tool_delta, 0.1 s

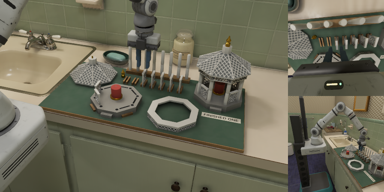R 8 507 962, -1 100 -1, 96 1 -29, 23. Base. Camera 1413, 1 56 83, 100 -2 0

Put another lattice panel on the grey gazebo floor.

R503503509500501499500 B500500500
